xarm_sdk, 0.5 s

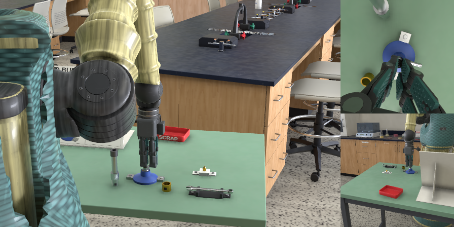R 604 -301 927, -1 1 -100, 98 -20 -1, 9. Camera -848 -328 1575, 95 -3 -32, -3 -100 0
arm.set_servo_cartesian([603.8, -301.3, 926.7, -179.5, -0.2, 78.5])
arm.set_gripper_position(68)

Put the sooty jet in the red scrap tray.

arm.set_servo_cartesian([612.2, -299.0, 930.4, -180.1, -0.4, 123.5])
arm.set_gripper_position(48)
